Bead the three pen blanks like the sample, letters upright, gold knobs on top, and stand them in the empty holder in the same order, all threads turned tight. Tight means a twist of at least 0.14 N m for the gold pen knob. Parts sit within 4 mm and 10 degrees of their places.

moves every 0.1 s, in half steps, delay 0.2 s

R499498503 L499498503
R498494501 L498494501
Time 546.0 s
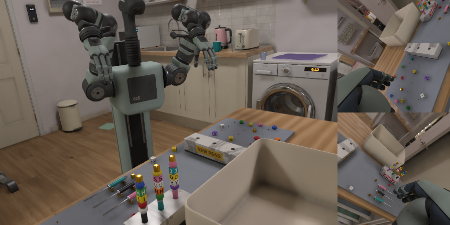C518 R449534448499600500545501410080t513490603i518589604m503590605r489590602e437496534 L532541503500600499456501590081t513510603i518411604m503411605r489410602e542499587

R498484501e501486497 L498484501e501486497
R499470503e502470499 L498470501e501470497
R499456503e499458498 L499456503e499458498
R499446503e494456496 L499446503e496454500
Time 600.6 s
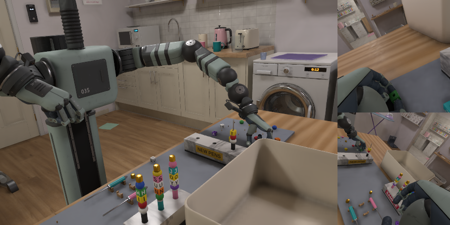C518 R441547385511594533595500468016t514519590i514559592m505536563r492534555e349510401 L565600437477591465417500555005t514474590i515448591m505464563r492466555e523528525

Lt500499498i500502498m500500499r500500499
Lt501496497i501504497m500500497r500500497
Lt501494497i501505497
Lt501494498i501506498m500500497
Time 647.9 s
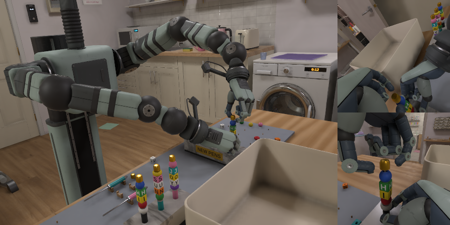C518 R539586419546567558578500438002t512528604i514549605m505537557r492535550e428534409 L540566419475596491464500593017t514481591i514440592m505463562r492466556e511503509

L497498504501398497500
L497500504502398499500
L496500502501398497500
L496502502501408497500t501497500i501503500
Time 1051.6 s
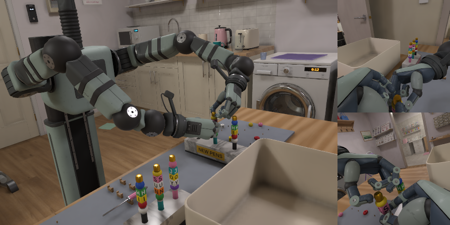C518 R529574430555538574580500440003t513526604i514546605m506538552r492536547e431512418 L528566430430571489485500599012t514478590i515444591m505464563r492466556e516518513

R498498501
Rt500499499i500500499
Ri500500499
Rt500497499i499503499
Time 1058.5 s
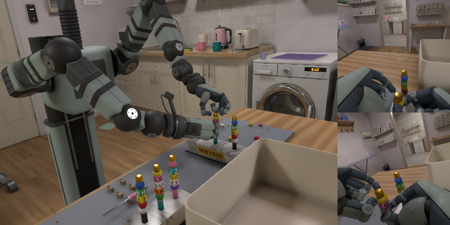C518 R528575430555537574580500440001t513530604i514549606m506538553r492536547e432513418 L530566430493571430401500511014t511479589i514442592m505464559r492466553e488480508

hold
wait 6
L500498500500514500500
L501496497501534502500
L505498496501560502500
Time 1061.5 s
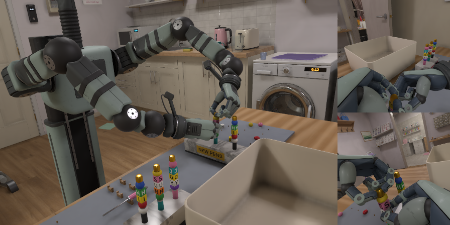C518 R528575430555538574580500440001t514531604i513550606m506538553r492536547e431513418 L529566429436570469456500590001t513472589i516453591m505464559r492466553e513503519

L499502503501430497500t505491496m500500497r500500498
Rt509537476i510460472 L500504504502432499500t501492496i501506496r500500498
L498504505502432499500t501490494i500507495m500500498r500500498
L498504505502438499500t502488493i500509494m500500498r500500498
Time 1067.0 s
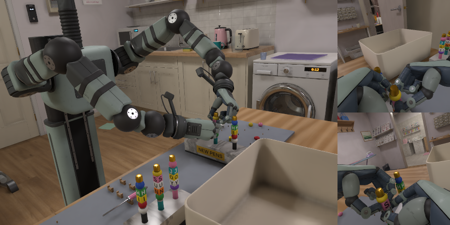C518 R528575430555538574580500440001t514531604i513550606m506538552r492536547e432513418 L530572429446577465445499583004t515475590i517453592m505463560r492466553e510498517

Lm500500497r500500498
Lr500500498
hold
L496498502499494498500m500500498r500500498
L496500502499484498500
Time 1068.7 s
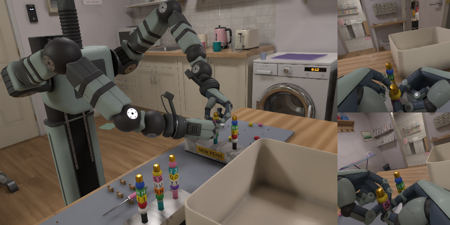C518 R528575430555538574580500441001t513531604i513550606m506538552r492536547e432513418 L530571429466576445415500553005t513474590i517451594m505462553r492465547e503488517

Lt500506501i500495499m500500501
Lt500508501i499490499m500501504r500501504
L498498501t500506501i498491499m500502506r500501505
Lt501502500i498495499m500501506r500500506
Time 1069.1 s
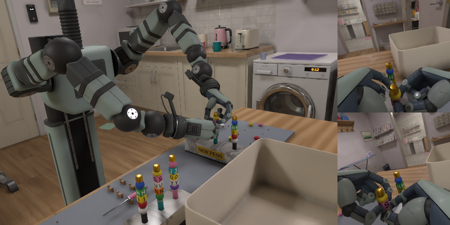C518 R528575430555537574580500440001t513531604i513550605m506538552r492536547e432513418 L530572429466576445415500553009t513477590i517449593m505462553r492465547e503488516

Lt501499500m500500505r500501505
Lt501497500i499500500m500499504
hold
hold
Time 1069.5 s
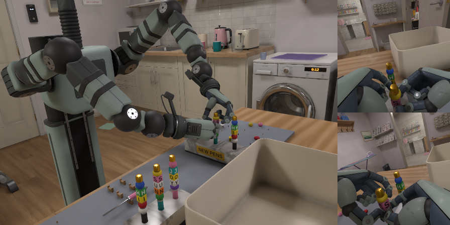C518 R528575430555538574580500440001t513531604i513550605m506538552r492536547e432513418 L530572429466576445415500553017t513482591i515441592m505464559r492466553e503488516

Lr500500501
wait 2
L498488501t500501500i500499500
L496480502500502500500
L496484502500518500500
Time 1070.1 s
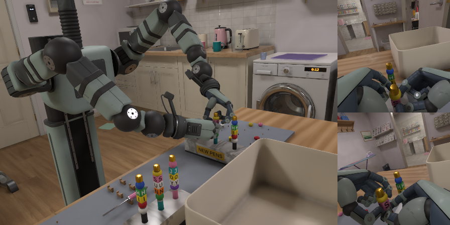C518 R528575430555538574580500440001t513531604i513550605m506538552r492536547e432513418 L530571429466576445415500553015t514480591i514441592m505463562r492467556e503488516

L497494499500538500500
L502500495500564500500
L502498495498582501500
R498500501 L500498500498574501500
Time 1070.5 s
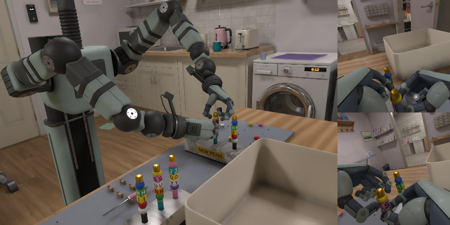C518 R528575430555538574580500440001t513531604i513550605m506538552r492536547e432513418 L529569429459577451423500564017t514481591i514440592m505463562r492467556e504489518

L496498502500554500500t500498500i500502500
L496498500500530500500t500495500i500505500
Rt507537477i510460471 Li500505500
Li501505500
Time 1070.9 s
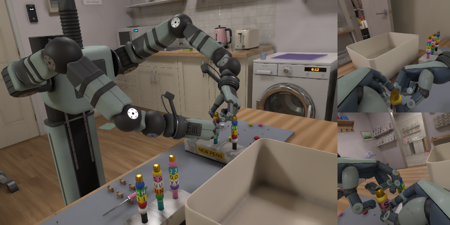C518 R529575431555538574580500440001t514530604i513550605m506538552r492536547e432513418 L529569429440577477464500593016t514481591i514440592m505463562r492467556e512504516

Lt500502500i501505500
Li501505500
Lt500503499i500505500
Li500505500
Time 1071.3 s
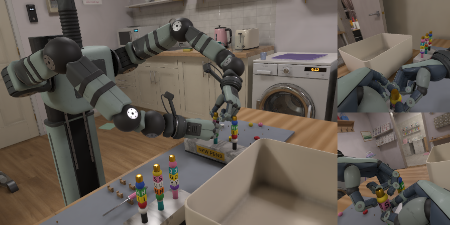C518 R528575430555538574580500440001t513531604i513550605m506538552r492536547e432513418 L529569429439576480468500595010t514477591i515446592m505463562r492467556e513506515

Lt501495498i501505497
L496500502t502485495i503512492m500500498r500500498
Lt502478490i504517486m500500497
Lt502484493i503514491r500500497
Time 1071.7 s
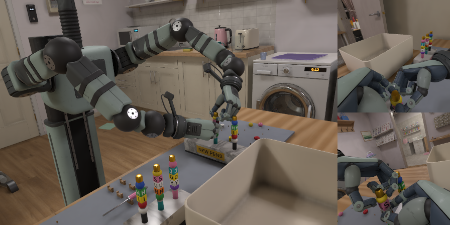C518 R528575431555538574580500440001t513530604i513550605m506538552r492536547e432513418 L529569429439576479468500595010t514479590i515451592m506463562r492467556e513506515

Lt502483493i503516490m500500497
Lt501483492i503517489m500500497r500500498
Lt501481490i504518487r500500498
Lt502479488i505520485m500500497r500500498
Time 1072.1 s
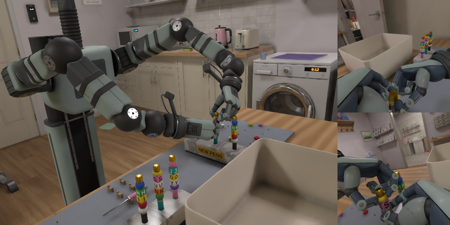C518 R529575431555538574580500440001t513531604i513550606m506538552r492536547e432513418 L529569429439576479468500595005t515474589i515452591m506463559r492467553e513506515

L498498501500498500500r500500498
L498498501500486500500t502478487i505522484m500500498r500500498
L499498503500474500500m500500498r500500498
L500498504502464499500
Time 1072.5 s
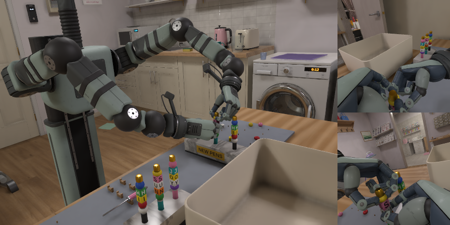C518 R529575431555538574580500440001t513531604i513550606m506538552r492536547e432513418 L529569429439576479468500595003t516473590i515452591m506463555r492467551e513506515

L503502507502454499500t500481489i504516488m500499499r500499498
L503504507502452499500t500481488i504517487
L504504509502452499500t500480487i504517486
L504506509502450499500t501479485i505517484r499499499
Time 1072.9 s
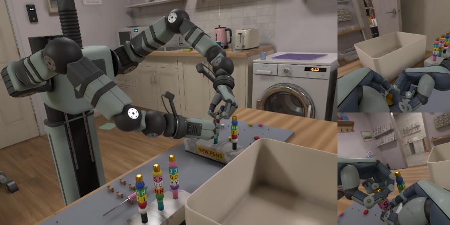C518 R529575431555537574580500440001t514531604i513550606m506538552r492536547e432513418 L528568428446576465446500584000t518467588i517460589m506462553r492466548e509497517

L502506508502450499500t500482489i503514488
L503506510502452499500t500483490i503513489m500501501r499499500
L503506510502452499500t501478484i505519482
L502508508502450499500i505520481r500499500
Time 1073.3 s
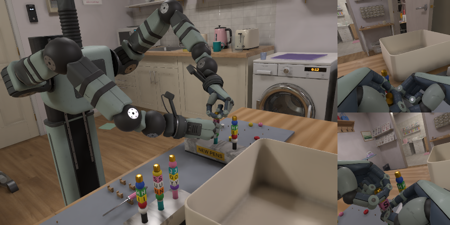C518 R529575431555537574580500440001t514531604i513550606m506538552r492536547e432513418 L529568428461576449420500561000t518466589i517460590m506462553r491465547e503488518

L502508508502452499500m500500499
L502508508503456501500t499489494i502508494m500499500
L502508508501464502500t498494497i501503497m500500501r500500501
L502506508500480500500t497499498i500498498r500501503
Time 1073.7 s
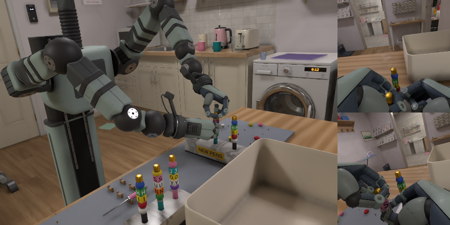C518 R529575431555537575580500441001t514531604i513550606m506538552r492536547e432513418 L529568428481576438405501531000t518465590i517461591m506462553r491464547e495483512

L502506508502492499500t496508500i498488500m500501506r500501504
Lt496515502i498482501m500501508r501503506
Lt497514500i497481501r501502506
Rt507536478 Lt498511500i497484501m500500507r500501504
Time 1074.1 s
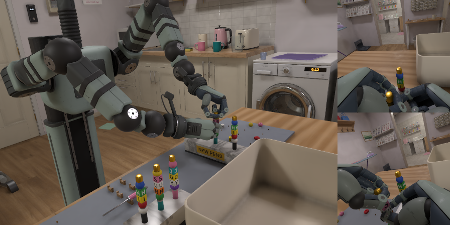C518 R529575431555537575580500441001t514531604i513550606m506538552r492536547e432513418 L530568428491576436401500515000t517466590i516458590m506462554r491465549e491482508

Lt499505499m500500504
Lt500502500i500499500m500500501
Li500502500
hold
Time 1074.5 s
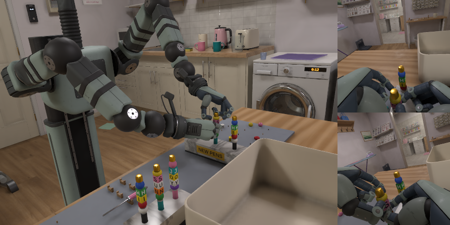C518 R529575431555538574580500440001t514531604i513550605m506538552r492536547e432513418 L530569429491577437401500514018t514481590i514438592m506463562r492467555e491482508

hold
Li500501500
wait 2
L499494503494498501500
L498488505489496501500t500496499i501504499m500500499
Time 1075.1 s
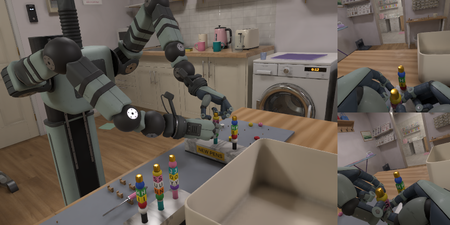C518 R528575430555538574580500440001t513531604i513550605m506538552r492536547e432513418 L530569429491577437401500514017t514481590i514440591m506463562r491466555e491482508

L498484505487496502500t500499500i500501500m499500500
L497486504489496501500t500497499i501503499
L499492503494496501500t500500501i500499501m500500501
hold
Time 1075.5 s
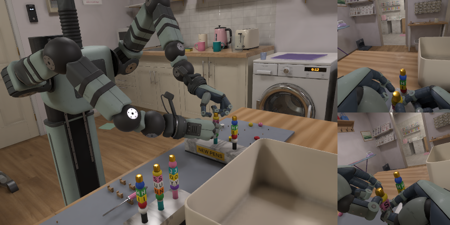C518 R528575431555538574580500440001t513531604i513550605m506538552r492536547e432513418 L530566430492572431401500512014t514479590i514442591m505463562r491466555e492482510

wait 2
L500500500t500498500i500502500
L501500497t500495500i500505500
L499500498i500505500
Li500505500
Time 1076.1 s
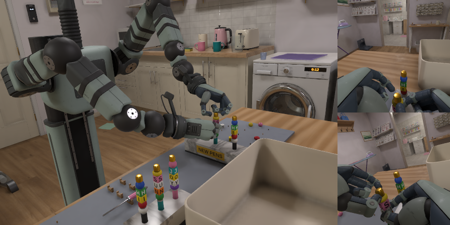C518 R528575430555538574580500440001t513531604i513550605m506538552r492536547e432513418 L530566430492571430401500511014t514479591i514442592m505463563r491466555e492481511

Li501506500
L498498501500502500500i501506500
L500498500500516500500t500503499i501506499
L502498499500532500500i501506499
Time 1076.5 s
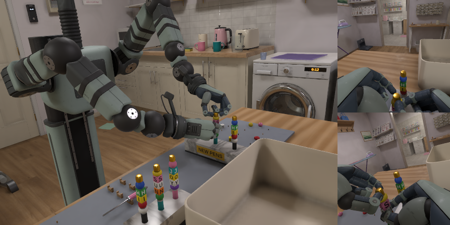C518 R528575430555538574580500440001t513531604i513550605m506538552r492536547e432513418 L530566429492571430401500511006t514475591i515448592m505463563r491466555e492482510

R499500503 L502500499500546500500t501496497i501504497m500500499
L499500498498556501500t502485494i503511492m500500497r500499498
R499500503 L498498496498560501500t503477489i504517486r500500497
L498498496500558500500t503478487i505519485m500500497
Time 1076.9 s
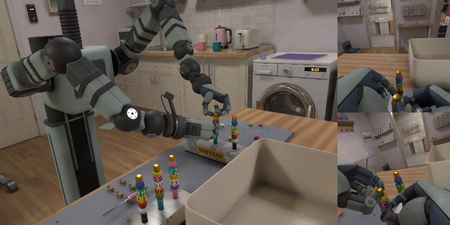C518 R528575430555538574580500440001t513530604i513550605m506538552r492536547e432513418 L530566429478571433405500531005t514476590i516453592m505463563r491466555e498484516

R499500503 L496496495500558500500t502477486i505520485m500500497r500500498
L495496494498560501500t502476485r500500498
L496496495498560501500m500500497r500500498
L496496495498558501500t501476483i505520484r500500498
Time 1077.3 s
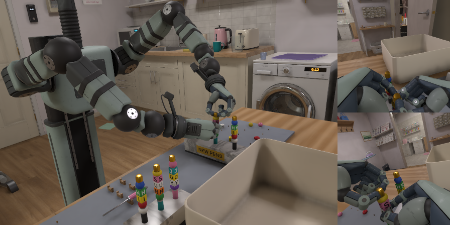C518 R528575430556538574580500440001t514530604i513549605m506538552r492536547e431513418 L530566429452571448426500567003t516474591i516453591m506463559r491466552e507492520

L494496496498550501500
R500498504 L494496496500542500500m500500498r500499498
Rt506539477i510462473 L493496499500524500500
Lt499481487i503516489
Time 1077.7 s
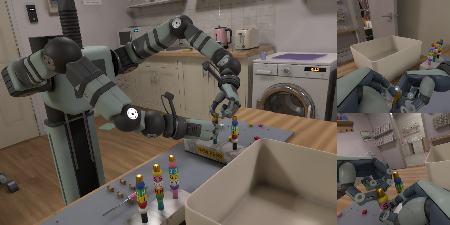C518 R528575430556538574580500440001t515529605i513548605m506538552r492536547e431513418 L530566429436571471459500591003t518474592i516454591m506463556r491466550e514505517

R498498505 L494496501501502502500t499493496i501506497m500500501r500501500
Rt505540475i509463473 Lt500501500i500500501r500501501
Li500499500
Lt500501500
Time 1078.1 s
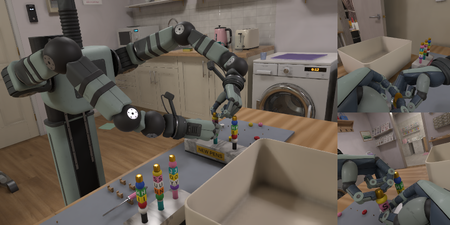C518 R528575430556538574580500440002t515528605i514548604m506538552r492536547e431513418 L530566429433571478470500595003t518474592i516454591m506463555r491465548e515510516

Li500498499
Lt500502499i499497500
Lt499505499i499492500m500500502r500500502
Lt497508498i498490500m500500504r500500504
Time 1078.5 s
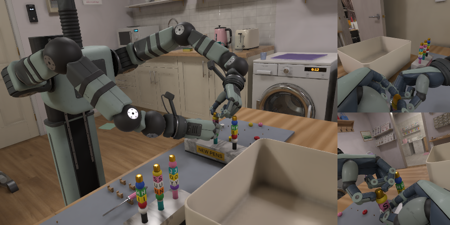C518 R529575430556538574580500440001t514529605i514548604m506538552r492536547e432513418 L529566429433571479470500595006t518476593i516452591m506463556r491466549e515510516

Lt496507499i499491501m500500505r500500505
Lt497502499m500500504
Lt499498500
Lt500498500i500502500m500500502r500500501
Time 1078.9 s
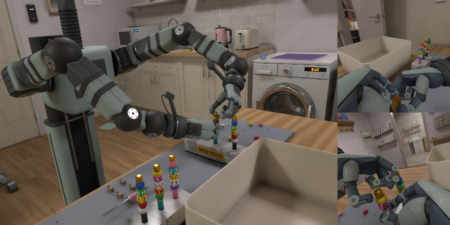C518 R529575431555538574580500440001t514529605i514548604m506538552r492536547e432513418 L529566429433571478470500595018t515483591i514443591m506463559r491466553e515510516

L499500503t500495500r500500501
R496500500 L501498502t500497499i500504499
Lt501490497i502509496m500500498r500500499
L498498501t500499500i500500499m499500500r500500501
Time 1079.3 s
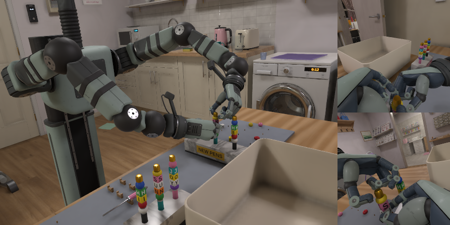C518 R529575431555538574580500440001t514529605i514548604m506538552r492536547e432513418 L529566429433571479470500595016t514482591i514442592m506463562r491466555e515510516

Lt500497499i500504499m500500499r500500499
Lt500502501i499495502m500500501r500500501
hold
R495498504 Lt500502501
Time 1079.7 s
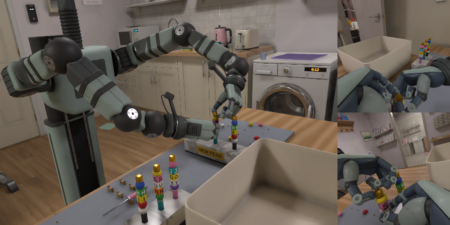C518 R529575430555538574580500440001t514529605i514548605m506538552r492536547e432513418 L530566429432571479470500595010t514477590i515446590m505463562r491466555e515510516

Rt504532484i507470482
Rt501512497i502489496
Rt501500500i500501500 Lt500499500
Rt501500500
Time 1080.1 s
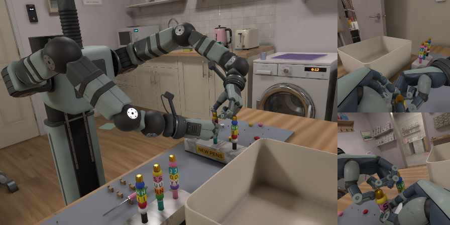C518 R528575431555538574580500440001t514529605i514548605m506538552r492536547e431513418 L530566429432571479470500595013t514479591i514443591m505463562r491466556e515510516

Rt501500500
Rt501499499i500500499
Rt501497499i500502499
Rt500492499i500507500m500499502r500499502
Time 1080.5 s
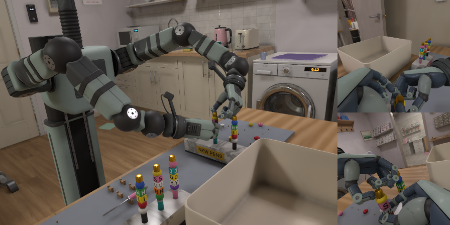C518 R528575431555538574580500440005t514526605i513551605m506538552r492536547e431513418 L530566429432571479470500595013t514479591i514443591m505463562r491466556e515510516

Rt499490499i499512500m500499503r500499504
Rt498493500i499510501m500500506r500499504
Rt499497500i500504500m500501506r500499505
Rm500500505r500499504
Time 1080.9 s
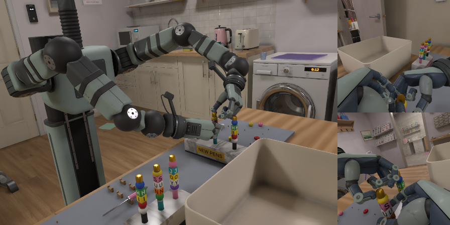C518 R528575431555538574580500440016t514519604i513559605m506537555r492535550e432513418 L530566429432571478470500595012t514478591i514443591m505463562r491466556e515510516

Ri500498500m500500504r500499504
hold
hold
hold
R482496482 L496498502
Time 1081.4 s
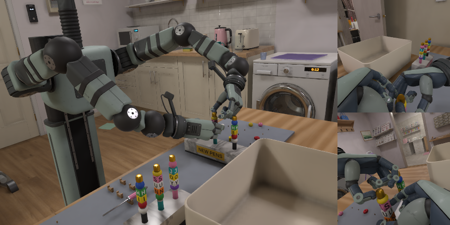C518 R528575431555538574580500440019t513517604i513561605m506537561r492534555e432513418 L530566429432571479470500595012t514478591i514443591m505463562r491466556e515510516

R469492464
R465492459
R471494467
R482496482
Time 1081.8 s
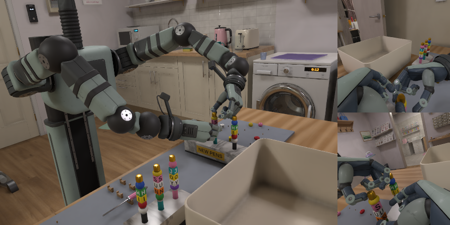C518 R525575426555538574580500440018t513517604i513560605m506537562r492534555e429512416 L530566429432571479470500595012t514478591i514443591m505463562r491466556e515510516

R493498495
hold
hold
hold
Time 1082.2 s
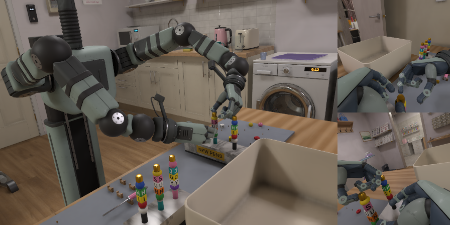C518 R522574422555538574580500440018t513517604i513560605m506537562r492534555e427512414 L530566429433571479470500595012t514478591i514443591m505463562r491466556e515510516

Rt499498501i499505501
Rt499489502i499514502
Rt500479500i500523500
Rt500476498i501523497
Rt500481497
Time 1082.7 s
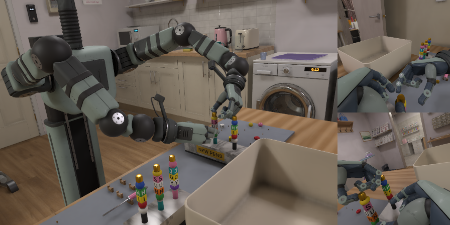C518 R522574422555538574580500440029t512511606i512569607m506537562r492534555e427512414 L530566429432571479470500595012t514478591i514443591m505463562r491466556e515510516

hold
Rt500496499
Ri500501500
hold
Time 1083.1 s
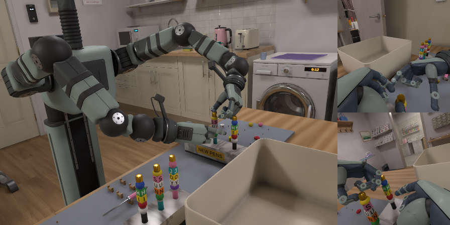C518 R522574422555538574580500440060t512490603i513588603m506537562r492534555e427512414 L530566429432571479470500595012t514478591i514443591m505463562r491466556e515510516

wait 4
R493498499t500502501i500498501 L498494501
R473504484495502504500t500508501i499490499 L507476505
R449510467487504511500t500511497i500487495 L516456515501500497500
R419516448481504516500t500513491i500486490 L512450548502498490500
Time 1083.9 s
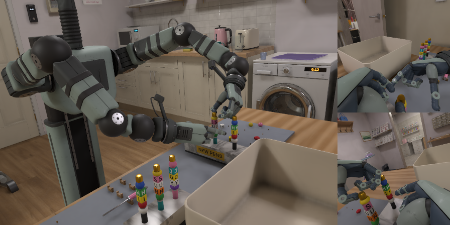C518 R521574422555538574580500440059t512491603i513588604m506537562r492534555e427512413 L530566429432571479470500595012t514478591i514443591m505463562r491466556e515510516

R398520436476506520500t500512487i500490488 L504456582505496482500
R388522429476508523500t501510489i501491492 L499462609508496476500
R389524431474508524500t501510493i501490496e469462500 L497466619509496473500
R390526429474506524500t501510497i501490499e473470500 L496470622511496472500
